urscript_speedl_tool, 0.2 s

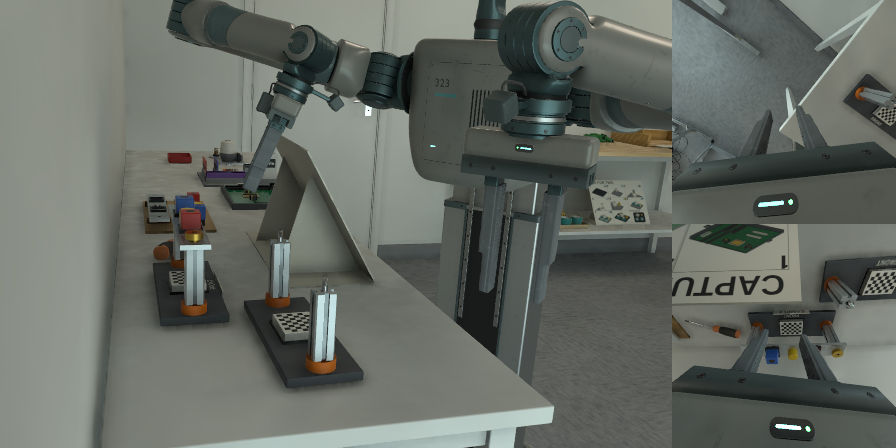R -143 221 1200, -37 93 -9, 12 -4 -99, 58. L 205 226 688, 0 100 1, -87 0 50, 44. Base. Camera 427, 1 24 97, 100 -5 0

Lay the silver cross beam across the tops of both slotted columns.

speedl(in_tool([-0.099, -0.217, 0.051, 0.14, 0.12, 0.57]), a=5) # right
rq_move(139) # right
speedl(in_tool([0.000, 0.002, 0.000, 0.00, 0.00, 0.00]), a=5) # left
rq_move(167) # left
set_base([0.000, 0.000, 0.00])
